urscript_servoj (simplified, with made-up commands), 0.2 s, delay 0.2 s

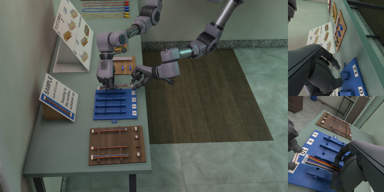R joints 47 -14 50 10 -69 -22, 684 -57 54, -11 9 -99, 85 53 -5, 6, tips 15 31 109, 22 58 110, 5 45 62, -12 43 56, -28 40 51. L joints 29 -9 79 51 -84 -122, 613 14 61, 62 -42 -67, 45 88 -13, 10, tips 14 -30 124, 22 -65 125, 5 -45 63, -12 -42 56, -28 -39 51. Torso joints 437. Base. Camera 1695 973 1146, -60 -50 -62, -64 77 1
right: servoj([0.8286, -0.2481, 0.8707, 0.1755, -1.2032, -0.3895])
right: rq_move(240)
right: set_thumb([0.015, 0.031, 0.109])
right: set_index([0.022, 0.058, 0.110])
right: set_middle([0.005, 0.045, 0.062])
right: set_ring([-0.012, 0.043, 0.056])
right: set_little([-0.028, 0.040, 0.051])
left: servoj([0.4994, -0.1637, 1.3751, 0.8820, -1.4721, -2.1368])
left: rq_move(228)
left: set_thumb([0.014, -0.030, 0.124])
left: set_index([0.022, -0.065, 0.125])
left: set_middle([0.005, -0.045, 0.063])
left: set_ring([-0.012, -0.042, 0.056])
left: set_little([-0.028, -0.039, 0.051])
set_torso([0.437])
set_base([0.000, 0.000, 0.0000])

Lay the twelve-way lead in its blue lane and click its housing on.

right: servoj([0.8136, -0.2388, 0.8236, 0.1994, -1.1522, -0.4345])
right: rq_move(255)
right: set_thumb([0.017, 0.040, 0.105])
right: set_index([0.021, 0.051, 0.106])
right: set_little([-0.027, 0.039, 0.051])
left: servoj([0.4966, -0.1617, 1.3462, 0.8962, -1.4553, -2.1709])
left: rq_move(255)
left: set_thumb([0.017, -0.042, 0.121])
left: set_index([0.021, -0.054, 0.122])
left: set_little([-0.027, -0.040, 0.051])
